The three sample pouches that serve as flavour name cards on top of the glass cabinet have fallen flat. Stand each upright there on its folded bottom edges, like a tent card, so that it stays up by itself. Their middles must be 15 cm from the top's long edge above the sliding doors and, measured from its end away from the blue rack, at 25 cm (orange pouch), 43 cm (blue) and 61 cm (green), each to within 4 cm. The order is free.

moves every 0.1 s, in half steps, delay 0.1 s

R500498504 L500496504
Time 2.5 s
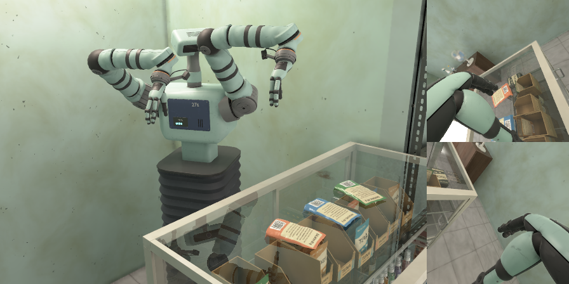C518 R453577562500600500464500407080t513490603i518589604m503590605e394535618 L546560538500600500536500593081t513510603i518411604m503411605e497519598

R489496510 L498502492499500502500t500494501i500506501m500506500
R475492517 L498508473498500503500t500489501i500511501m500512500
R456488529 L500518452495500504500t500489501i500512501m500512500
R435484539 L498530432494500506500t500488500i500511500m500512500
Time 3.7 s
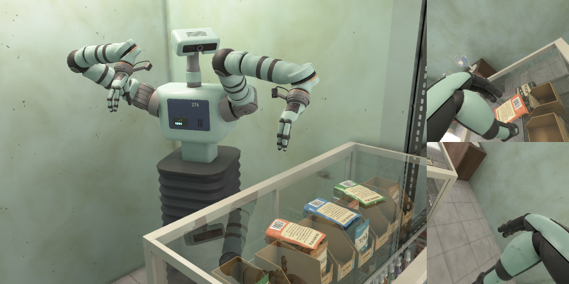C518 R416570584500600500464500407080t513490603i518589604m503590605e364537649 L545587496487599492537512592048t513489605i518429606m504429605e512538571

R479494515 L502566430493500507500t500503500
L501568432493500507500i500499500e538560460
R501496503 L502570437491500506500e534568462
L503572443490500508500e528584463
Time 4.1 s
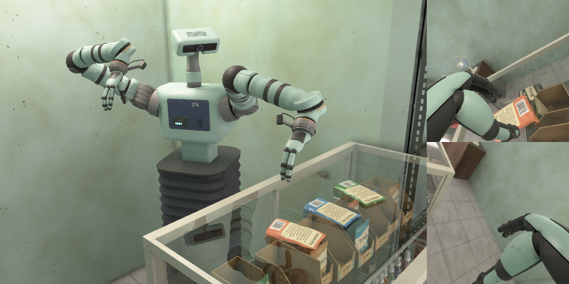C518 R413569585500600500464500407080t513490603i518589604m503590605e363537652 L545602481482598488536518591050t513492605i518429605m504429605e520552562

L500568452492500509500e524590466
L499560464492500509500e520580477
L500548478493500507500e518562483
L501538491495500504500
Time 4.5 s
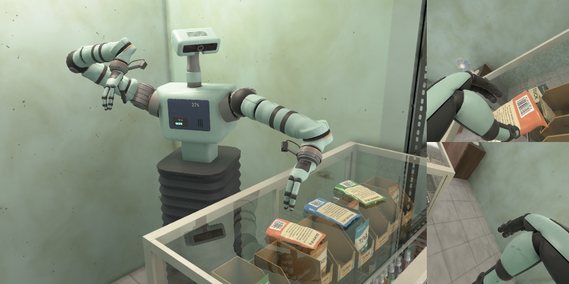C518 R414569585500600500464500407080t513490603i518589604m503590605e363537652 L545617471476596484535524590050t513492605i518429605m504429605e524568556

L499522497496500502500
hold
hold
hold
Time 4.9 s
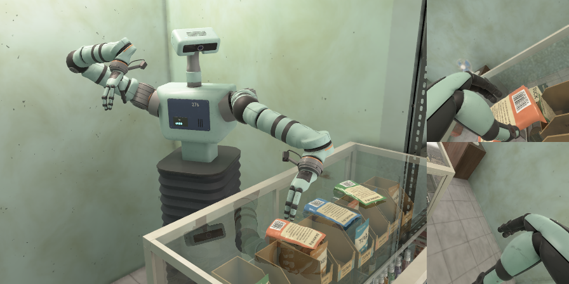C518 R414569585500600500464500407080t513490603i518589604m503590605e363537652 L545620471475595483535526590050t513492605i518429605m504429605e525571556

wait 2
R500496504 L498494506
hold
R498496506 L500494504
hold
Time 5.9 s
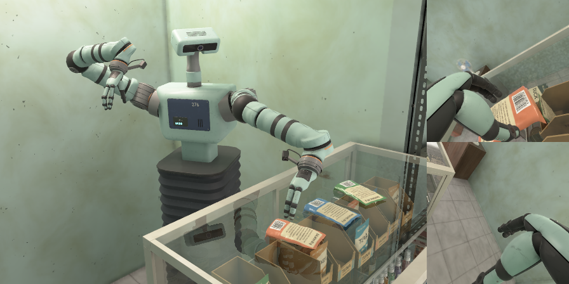C518 R414569585500600500464500407080t513490603i518589604m503590605e363537652 L545619471477596482538526589050t513492605i518429605m504429605e525571556

L503502495494518480500
L500502496493516481500
L500504500495510490500
L501506503498504496500
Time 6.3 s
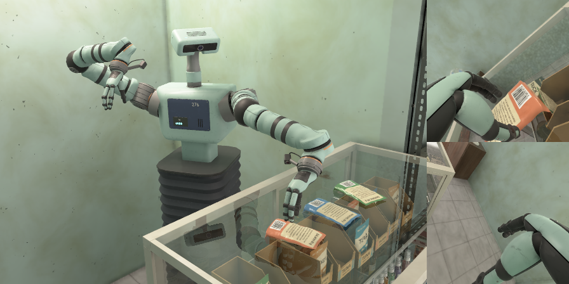C518 R414569585500600500464500407080t513490603i518589604m503590605e363537652 L546621469487597480551523583050t513492605i518429605m504429605e526573555

L501508503
L498508503
L498508503
L501508503
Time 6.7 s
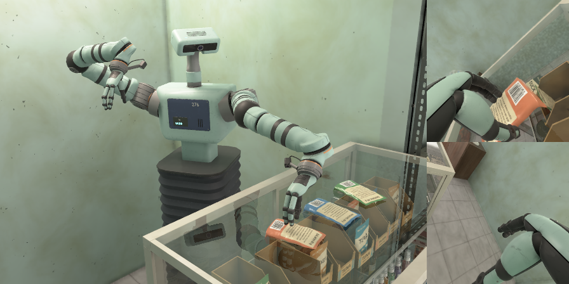C518 R414569585500600500464500407080t513490603i518589604m503590605e363537652 L546623469488597480551523583050t513492605i518429605m504429605e526575555

L501508503
L500506504
L498506503
L499508502
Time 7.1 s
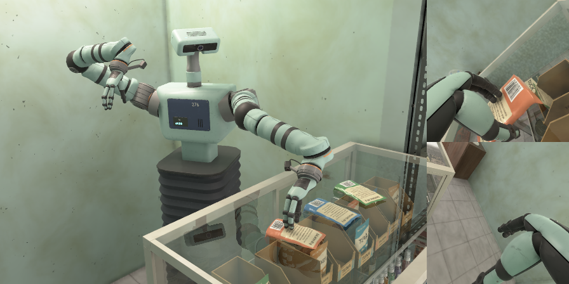C518 R414569585500600500464500407080t513490603i518589604m503590605e363537652 L546626469488597480551523583050t513492605i518429605m504429605e526576555

L501508503
L500508504
L500508504
L501496503
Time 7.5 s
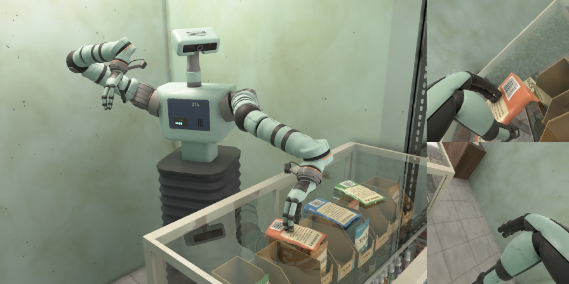C518 R413569586500600500464500407080t513490603i518589604m503590605e363537652 L546627470488597480551523583049t512491605i518429605m504429605e526577555

L500496500t501502500
hold
hold
hold
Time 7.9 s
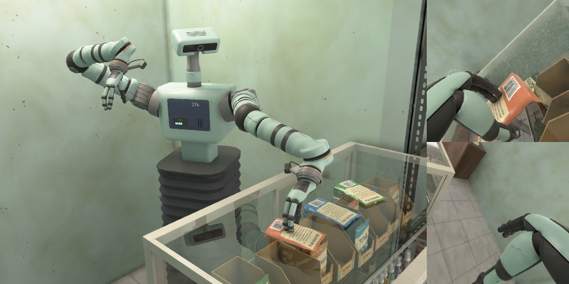C518 R413569585500600501464501407080t513490603i518589604m503590605e363537652 L546627469488597480551523583050t513492605i518429605m504429605e526577555

hold
L499500502508500495500
L498504503514500493500
L489502514510500495500
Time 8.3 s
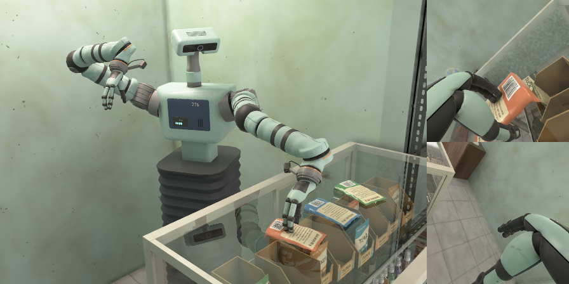C518 R413569586500600500464500407080t513490603i518589604m503590605e363537652 L546628469490598485552518584050t513492604i518429605m504429605e527578555

L477500528506500502500
L461498542505500508500
L451498554505502510500
L447498561505504510500
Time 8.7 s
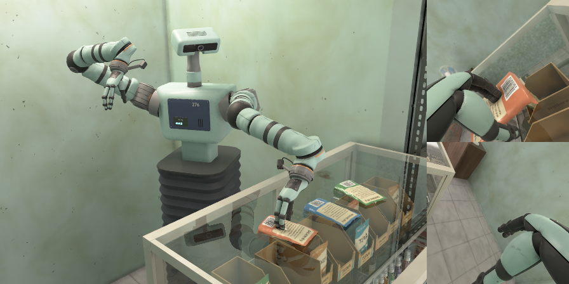C518 R414569585500600501464500407080t513490603i518589604m503590605e363537652 L539628477486598489551517584051t512492604i517428605m503429605e516573557

L447498561505504510500i501501500
L453498555505502510500
L461500546505502510500
L469500537505502508500i501501500e472494511
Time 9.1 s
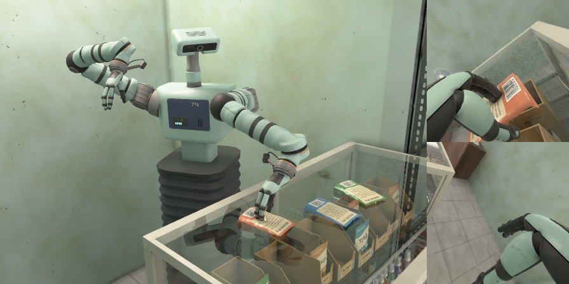C518 R413569586500600500464500407080t513490603i518589604m503590605e363537652 L528627489478597492551519584050t512492604i518429605m503429605e505568560

L478496526504502505500t501504500i500498500m500497500e479500508
L489484514503502502500t501511500i500492500m500490500
L498470496506500499500t501516499i500484499m500483499
L508476462514500493500t500515499i500484499m500481499
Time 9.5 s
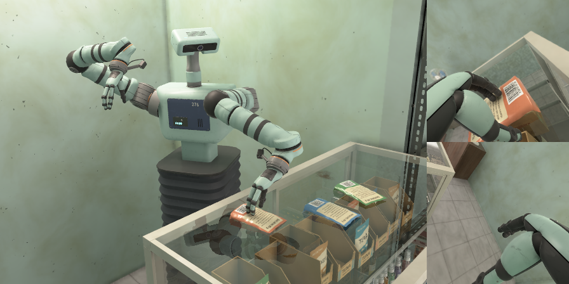C518 R413569585500600500464500407080t513490603i518589604m503590605e363537652 L525625491477597495552517584068t513501605i518421606m503420605e502566562

L515488439522500488500i500490499m500490500
L512496455515500491500m500497500
L507498485505500496500
hold
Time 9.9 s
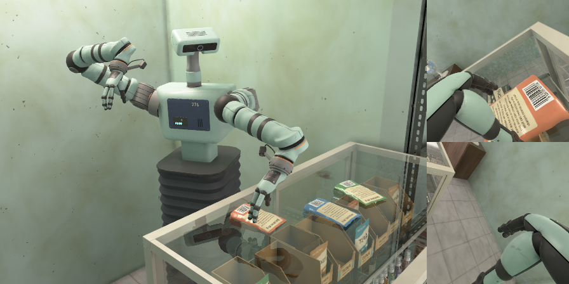C518 R414569585500600500464500407080t513490603i518589604m503590605e363537652 L528624483483598506553504585081t513510603i518411604m503410605e510570558

hold
hold
hold
hold
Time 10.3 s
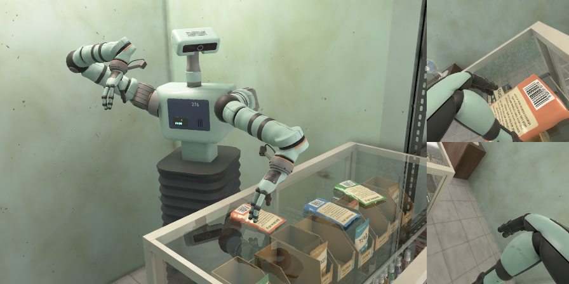C518 R413569586500600500464500407080t513490603i518589604m503590605e363537652 L527623483483598506553504585081t513511603i518411604m503410605e510570558

Lt500502500i500497499m500499500
Lt500509496i500490495m500494497
Lt499514492i500483490m500488493
Lt498516489i500483488m500486491
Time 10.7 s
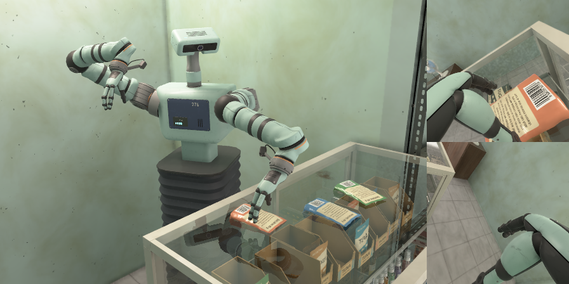C518 R414569585500600500464500407080t513490603i518589604m503590605e363537652 L528624483483598506553504585081t512518600i518404601m503404602e510570558

Lt500513490i500486489m500486490
Lt501508493i500493493m500490492
Li500497496
hold
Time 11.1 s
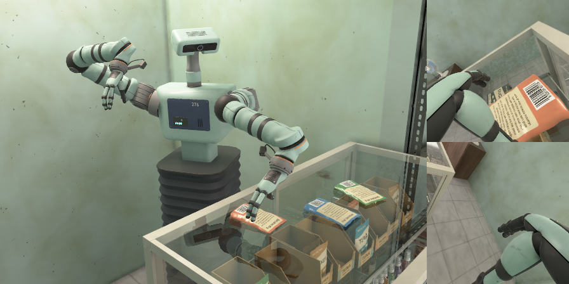C518 R413569585500600500464500407080t513490603i518589604m503590605e363537652 L528623483483598506553504585081t513531590i518391590m503390592e510570558

L499498502t500498501i500504503m500503502
L500504500500508500500t500493506i500505504m500505504
L498512499500516500500t500491507m500505504
L498516499500518500500t500497503i500505504m500505504
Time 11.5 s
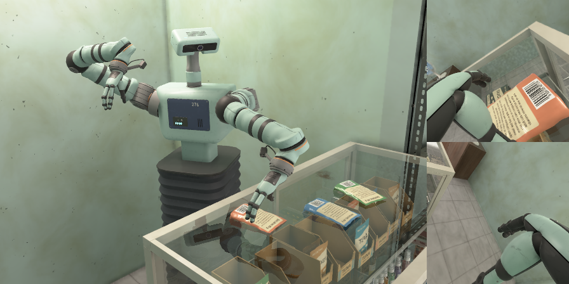C518 R413569585500600500464500407080t513490603i518589604m503590605e363537652 L527625482484598507558504582081t513526594i518395594m503394595e513571558

L498516499500518500500t500499501i500505504m500505504
L500518500499512502500
L501518503t500497501i500505503m500505503
L501508503t500497502i500505503m500505503
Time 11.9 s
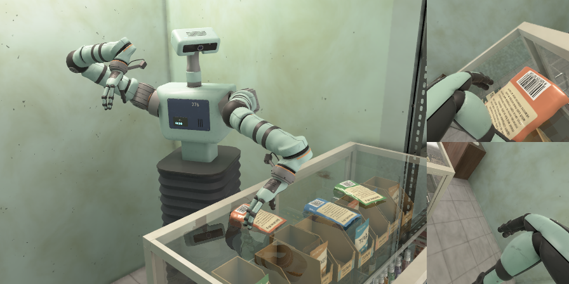C518 R414569585500600500464500407080t513490603i518589604m503590605e363537652 L527630482484598508565504576081t513524596i518400598m503399599e516575556

Lt500495503i500505503m500505503
L500492504t500491505i500505503m500505503
Lt500495503i500505503m500505503
L499492502t500491505i500504503m500505503
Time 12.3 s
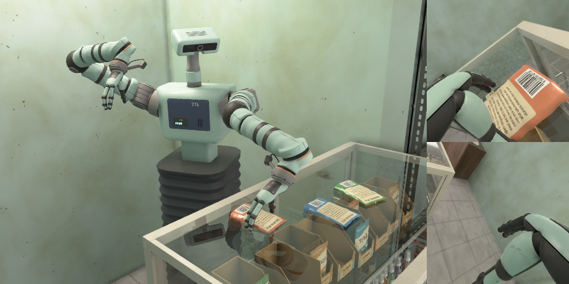C518 R413569585500600500464500407080t513490603i518589604m503590605e363537652 L527629482484598508565504576081t513516600i518407602m503406603e516575556

Lt500492504i500506503m500506503
L501494503i500510503m500510502
Lt500490502i500513502m500512501
Lt500489501i500508501m500512500
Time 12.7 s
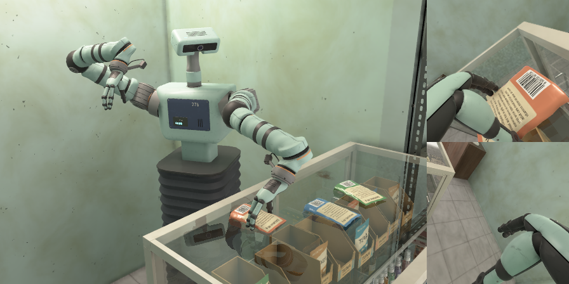C518 R413569585500600500464500407080t513490603i518589604m503590605e363537652 L527629482484598508564504576080t513509604i518416605m503416605e516575556

Li500505500m500505500
L501498503t500498501i500505500m500505500
Lt500494501i500503500m500501500
Lt500490502i500505501m500503500
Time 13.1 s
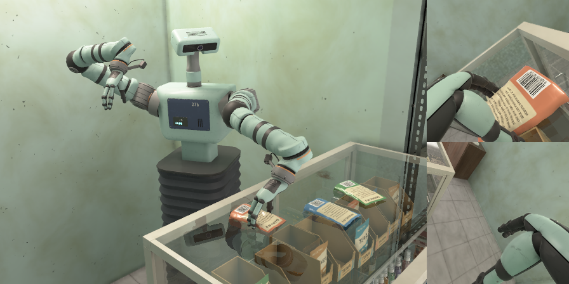C518 R413569585500600500464500407080t513490603i518589604m503590605e363537652 L527629482484598508565504576074t513507604i518420605m504420605e516575556

hold
hold
hold
hold
hold
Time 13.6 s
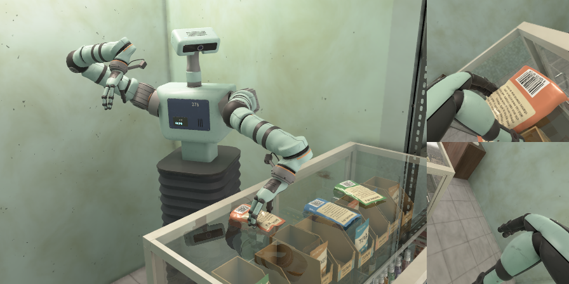C518 R413569586500600500464500407080t513490603i518589604m503590605e363537652 L527629482484598508565504576069t513503605i518422606m504421605e517575556

Le494530498
Le487554501
Le493560500
Le503562499
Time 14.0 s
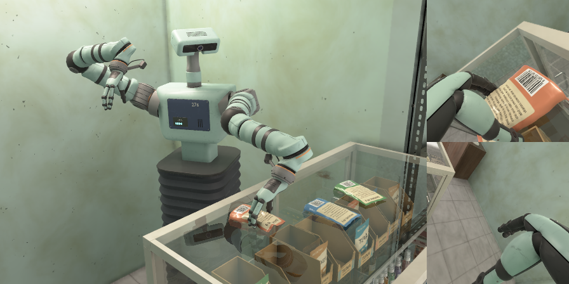C518 R413569585500600500464500407080t513490603i518589604m503590605e363537652 L527629482484598508564504576067t513501605i518422606m504421605e515583556

Le509562501
Le512558503
Le518556505
L501500503e526554504
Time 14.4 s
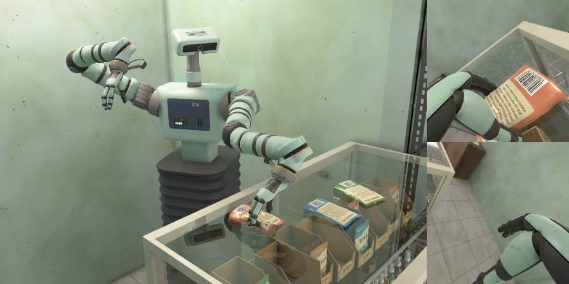C518 R413569586500600500464500407080t513490603i518589604m503590605e363537652 L527629482485598508565504576066t512500605i518422606m504421605e517595557

Le532552506
Le539552506
L498496503495500497500e527542506
L497488505489500488500e500530507
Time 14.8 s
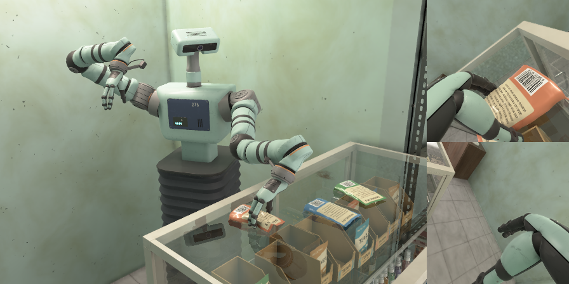C518 R413569585500600500464500407080t513490603i518589604m503590605e363537652 L527629482486599507565503576066t513500605i518422606m504421605e523605559

L496480507483500482500
L493476507479502477500
L491470506477502473500
L493470507477504473500
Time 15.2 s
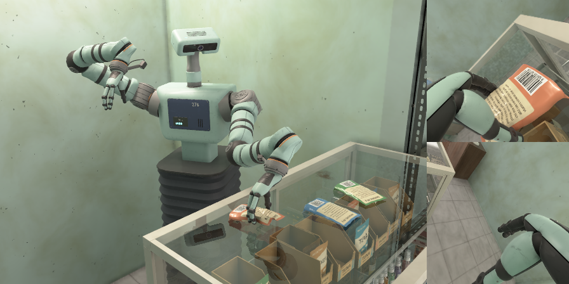C518 R413569585500600500464500407080t513490603i518589604m503590605e363537652 L527624482504600492566503575066t513500605i518422606m504421605e517611562

L493474507478504474500
L491476506478504474500
L491476506477506473500
L491476506476506475500
